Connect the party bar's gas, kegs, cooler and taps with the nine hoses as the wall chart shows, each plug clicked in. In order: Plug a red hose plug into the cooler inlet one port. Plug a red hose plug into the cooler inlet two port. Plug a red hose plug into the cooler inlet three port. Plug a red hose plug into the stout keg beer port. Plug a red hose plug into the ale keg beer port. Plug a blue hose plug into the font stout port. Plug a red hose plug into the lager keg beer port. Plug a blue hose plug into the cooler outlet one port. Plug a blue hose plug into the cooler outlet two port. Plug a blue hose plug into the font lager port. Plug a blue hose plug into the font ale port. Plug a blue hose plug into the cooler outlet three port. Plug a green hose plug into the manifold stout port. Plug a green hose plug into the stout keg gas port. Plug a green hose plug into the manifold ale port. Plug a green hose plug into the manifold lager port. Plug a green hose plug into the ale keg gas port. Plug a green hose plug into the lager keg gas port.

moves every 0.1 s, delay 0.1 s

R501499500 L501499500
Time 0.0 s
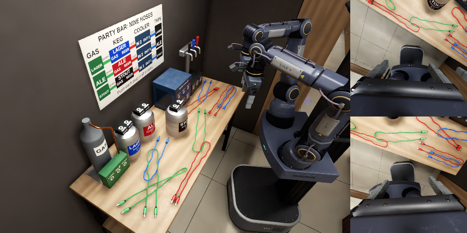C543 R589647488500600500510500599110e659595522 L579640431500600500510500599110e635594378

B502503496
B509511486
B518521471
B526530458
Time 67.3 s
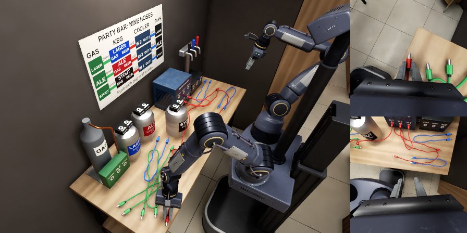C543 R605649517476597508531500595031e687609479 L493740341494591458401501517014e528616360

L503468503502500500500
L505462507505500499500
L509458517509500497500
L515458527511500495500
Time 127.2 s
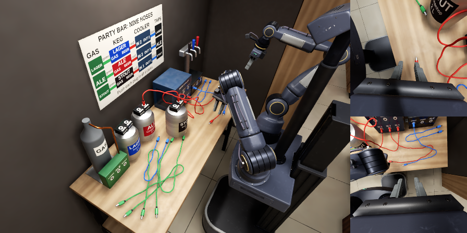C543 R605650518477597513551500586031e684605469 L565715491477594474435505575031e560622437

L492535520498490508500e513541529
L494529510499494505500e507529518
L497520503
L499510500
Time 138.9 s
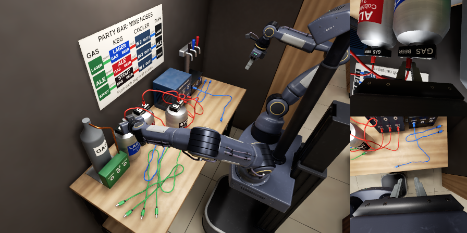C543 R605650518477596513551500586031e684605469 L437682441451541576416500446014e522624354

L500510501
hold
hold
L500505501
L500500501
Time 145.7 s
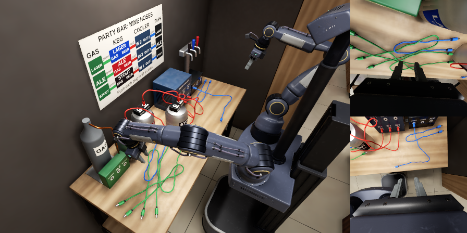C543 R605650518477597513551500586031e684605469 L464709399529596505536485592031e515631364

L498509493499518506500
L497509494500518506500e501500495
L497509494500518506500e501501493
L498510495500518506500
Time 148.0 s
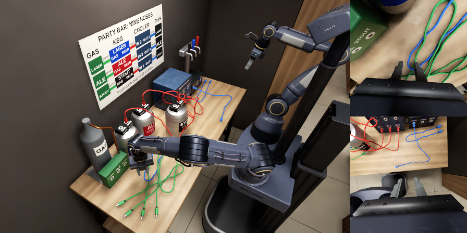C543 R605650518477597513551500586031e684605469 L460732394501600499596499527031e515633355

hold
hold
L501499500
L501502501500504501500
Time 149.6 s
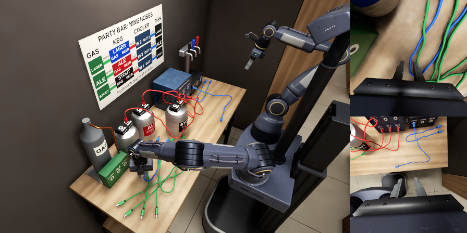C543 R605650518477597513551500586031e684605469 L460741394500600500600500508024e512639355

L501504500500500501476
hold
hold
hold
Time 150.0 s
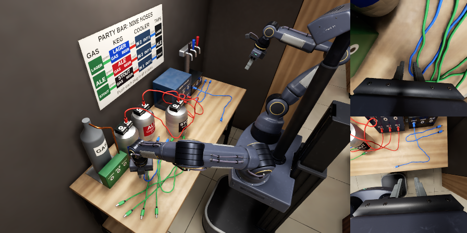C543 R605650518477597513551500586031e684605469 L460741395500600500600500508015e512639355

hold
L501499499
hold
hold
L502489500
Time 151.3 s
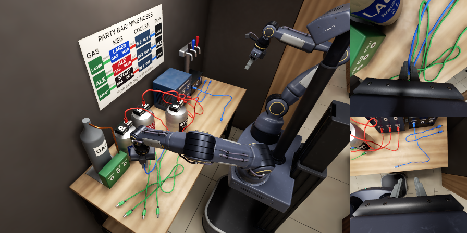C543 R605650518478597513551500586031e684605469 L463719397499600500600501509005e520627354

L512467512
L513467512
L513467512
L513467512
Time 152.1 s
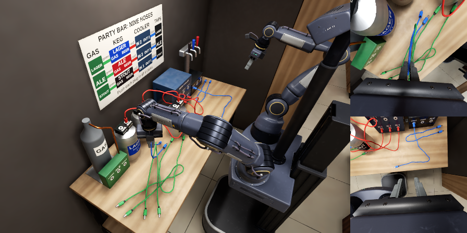C543 R605650518478597513551500586031e684605469 L473689407499600500600501508005e531613357

L514465509
L514467508
L513466506
L513466505
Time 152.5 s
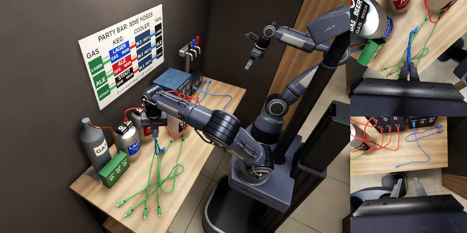C543 R605650518478597513551500586031e684605469 L479675411499600500600501508005e537609358

L514466504
L514465502
L514466501
L515466500
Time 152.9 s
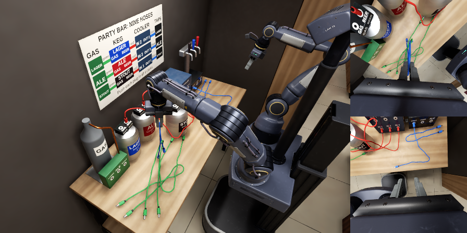C543 R605650518478597513551500586031e684605469 L484663413499600500600501508005e540606358

L515467500
L516466499
L516468498
L513472497
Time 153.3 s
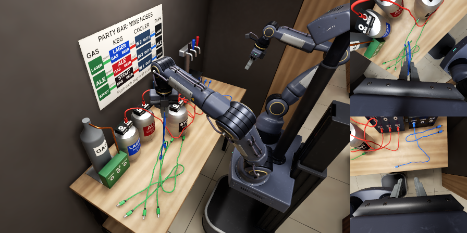C543 R605650518478597513551500586031e684605469 L490648413499600500600501508005e545603358

L509480497
L505489498
hold
L501499499
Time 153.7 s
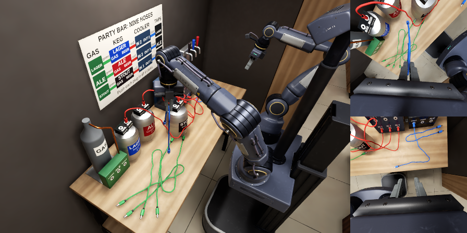C543 R605650518477597513551500586031e684605469 L494639412499600500600501508005e547602359

hold
hold
hold
hold
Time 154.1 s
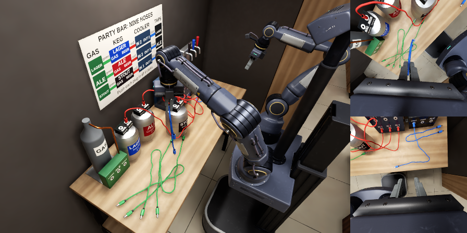C543 R605650518477597513551500586031e684605469 L494639412499600500600501508005e547602359

hold
hold
hold
hold
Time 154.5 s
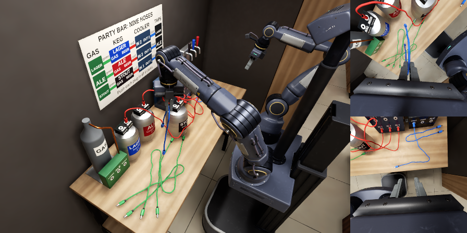C543 R605650518477597513551500586031e684605469 L494639412499600500600501508005e547602359

hold
hold
hold
hold
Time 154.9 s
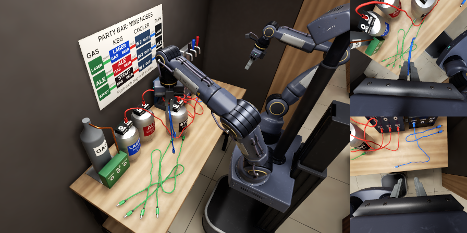C543 R605650518477597513551500586031e684605469 L494639412499600500600501508005e547602359

hold
hold
hold
hold
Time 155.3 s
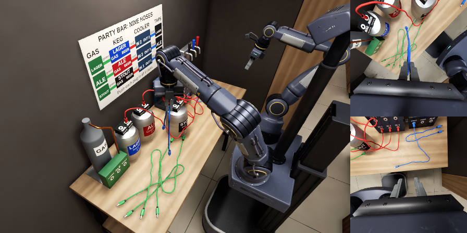C543 R605650518477597513551500586031e684605469 L494639412499600500600501508005e547602359

hold
hold
hold
hold
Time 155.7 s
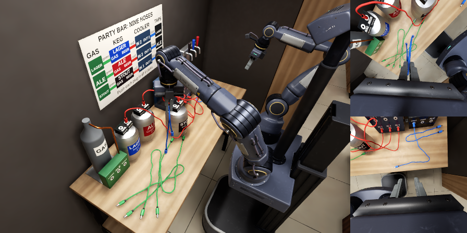C543 R605650518477597513551500586031e684605469 L494639412499600500600501508005e547602359

hold
hold
hold
hold
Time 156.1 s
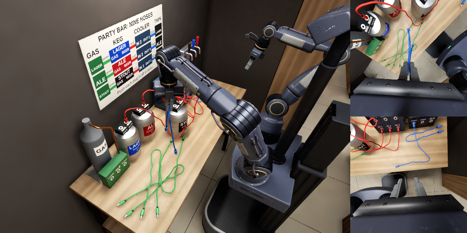C543 R605650518477597513551500586031e684605469 L494639412499600500600501508005e547602359

hold
hold
hold
hold
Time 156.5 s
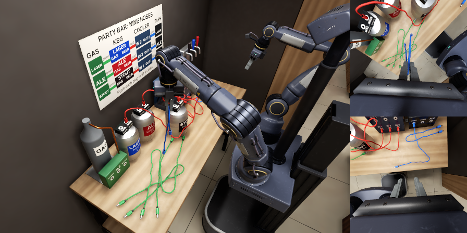C543 R605650518477597513551500586031e684605469 L494639412499600500600501508005e547602359

hold
hold
hold
hold
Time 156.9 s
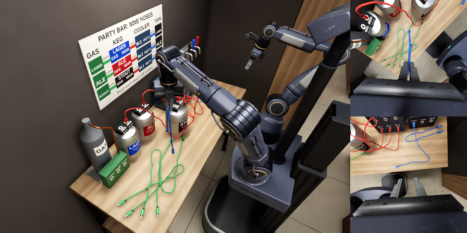C543 R605650518477597513551500586031e684605469 L494639412499600500600501508005e547602359

hold
hold
hold
hold
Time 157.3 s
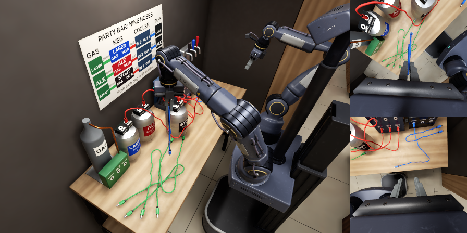C543 R605650518477597513551500586031e684605469 L494639412499600500600501508005e547602359

hold
hold
hold
hold
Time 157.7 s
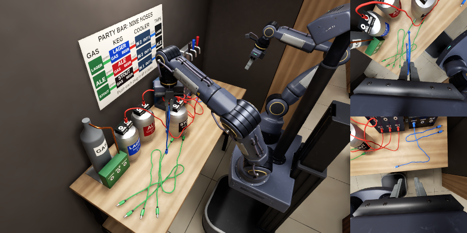C543 R605650518477597513551500586031e684605469 L494639412499600500600501508005e547602359

hold
hold
hold
hold
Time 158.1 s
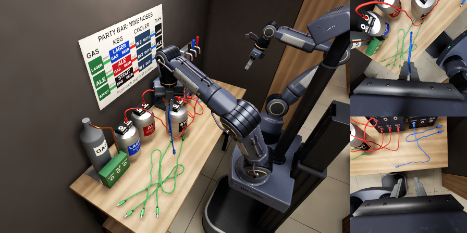C543 R605650518477597513551500586031e684605469 L494639412499600500600501508005e547602359

hold
L511502502500499500500
L521505506500497500500
L531509510500495500500
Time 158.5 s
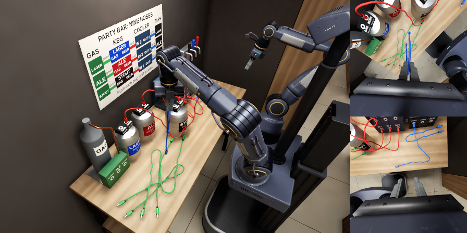C543 R605650518478597513551500586031e684605469 L497640413499600500600501510005e550601358

L536513513500494500500
L537517517500493500500
L534519520500492499500
L531523523501492499500
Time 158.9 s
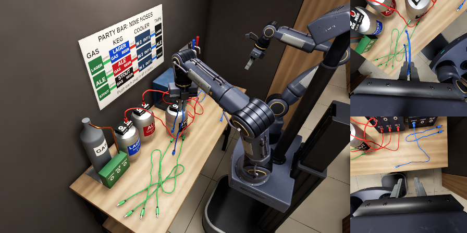C543 R605650518477597513551500586031e684605469 L511647419499600499598501519005e556598356

L527527524501492500500
L524529524501493500500e490502506
L522531525500493500500
L520531525500492500500
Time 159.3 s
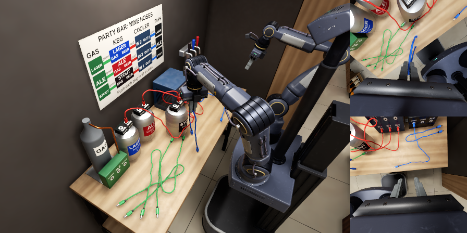C543 R605650518477597513551500586031e684605469 L521657428499600499596501529005e555598358

L518531526501493500500
L518531527501493500500
L517530527501492500500
L517531527501492500500
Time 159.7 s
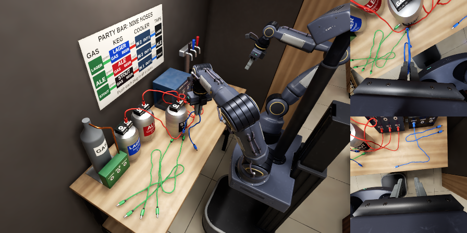C543 R605650518477597513551500586031e684605469 L529671440500600499592501540005e547600365

L517532527500493500500
L516531527500493500500
L516532527501492500500
L516532527501492500500
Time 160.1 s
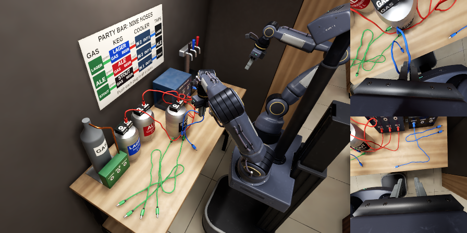C543 R605650518477597513551500586031e684605469 L536685452500600499587501550005e540604377

L516531526501493500500
L516532527501493500500
L516532527501493500500e492516537
L515532527500493500500
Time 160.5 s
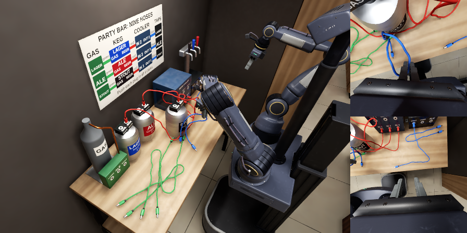C543 R605650518477597513551500586031e684605469 L543699464500600499580500559005e536609393

L515533527500492500500
L514533526501492500500
L514532526501493500500
L514533526501493500500
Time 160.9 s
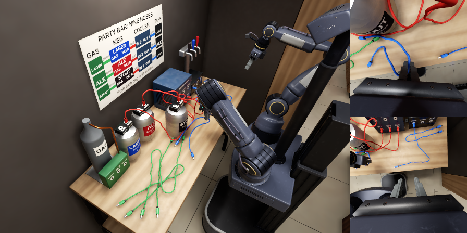C543 R605650518477597513551500586031e684605469 L550715477500600499572500569005e535619413

L515533525501492500500
L515533524501492501500
L514532523501493501500e508524531
L512528519501494500500
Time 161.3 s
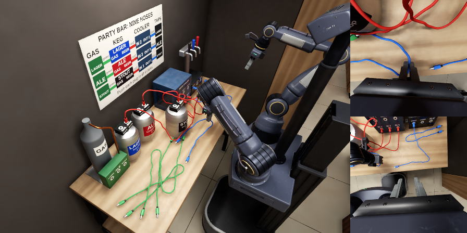C543 R605650518477597513551500586031e684605469 L555728487500600499565501576005e538625425

L509522514501496500500
L507514509501497500500
L504508505
L503505503500499500500
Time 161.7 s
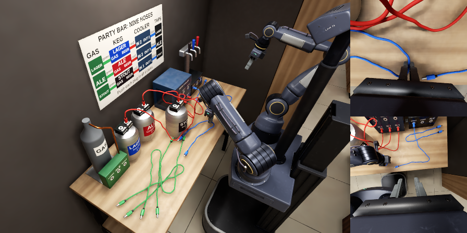C543 R605650518477597513551500586031e684605469 L559738494500600500559500581005e541634434

L502504503500499500500
hold
hold
hold
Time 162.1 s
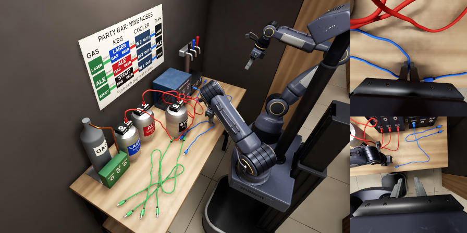C543 R605650518477597513551500586031e684605469 L560740495500600499558500582005e541635435

hold
hold
L500500498
hold
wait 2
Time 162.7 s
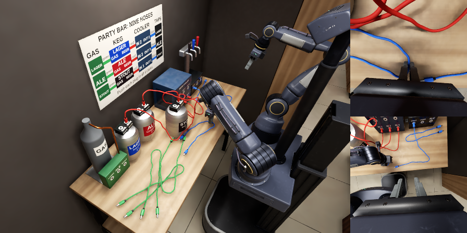C543 R605650518477597513551500586031e684605469 L560740495500600499558500582005e541635435

L500499499500500500526
hold
hold
hold
hold
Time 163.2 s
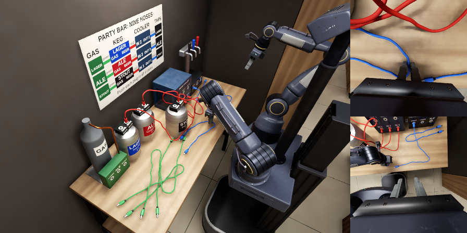C543 R605650518477597513551500586031e684605469 L560740495500600499558500582025e541635435

hold
hold
hold
hold
hold
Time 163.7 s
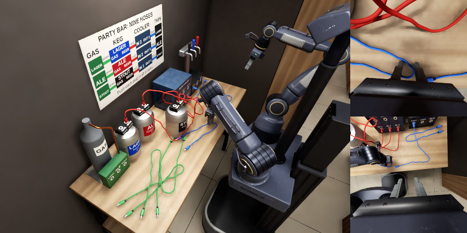C543 R605650518477597513551500586031e684605469 L560740495500600499558500582031e541635435

R500498498500496500500 L501489499
R498498499500492500500 L501479499
R496498500500488500500 L500470499
R493500500501486500500 L500467497
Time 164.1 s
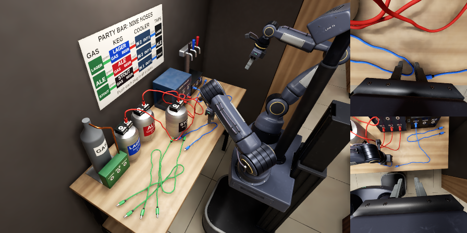C543 R604649518476597511544500590031e683605471 L560734495500600499558500582031e542631432

R489502501501483499500 L502461490501500501500
R486504502502482500500 L503457481501499503500e503470474
R483506502502482500500 L503458471501499504500
R481507502502481500500 L501461463501499504500
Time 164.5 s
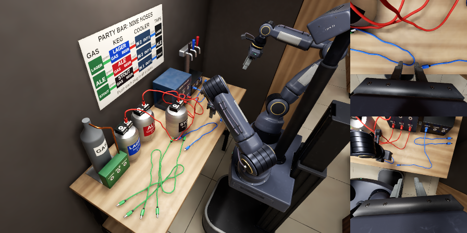C543 R600650520475597507524499597031e681604474 L560720491498600501558501582031e543622426

R478507501501481500500 L499464458501499504500
R477507501501482501500 L497467456500499504500
R474507501501482501500 L494468454500500504500
R473507500501482500500 L492471455500500504500
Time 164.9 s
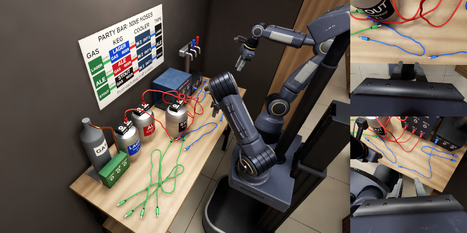C543 R591654521474596501496497600031e674601480 L560704474492600502556503583031e545608407

R471508499501481500500 L489471454500499504500
R471508499502482500500 L488472454501499503500
R470507498502482499500 L486473455501499503500
R467507497501481498500 L484473453500499503500
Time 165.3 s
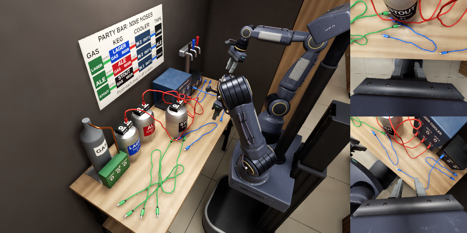C543 R578658521474597495469496595031e662597485 L556692456486599504556505583031e551599385

R466507497501482498500 L483475455500499502500
R465507497502482498500 L482475456501498502500
R464507496502482498500 L480474454501498502500
R463507496502482498500 L479475454501499502500
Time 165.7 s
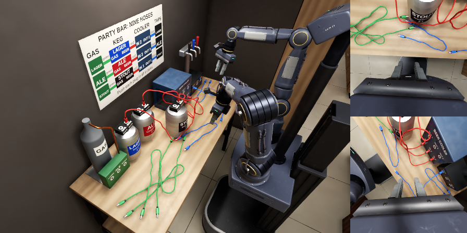C543 R564661520480598491444496582031e644595489 L548681436482598505554505584031e562595361

R463507496502482497500 L480476455501499502500
R462508495503482497500 L479476455501498501500
R461508494504482497500 L479477455501498501500
R461508494504482497500 L479477456501498501500
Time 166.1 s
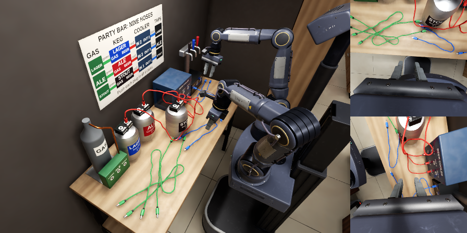C543 R547664519487599489423497564031e625596492 L539671417480598507552504585031e581597343

R461509494504483497500 L479477455501498501500
R462511493504483497500 L479477455501498501500
R463512493505482497500 L480477455501498500500
R464514494505482498500 L482478455502498500500
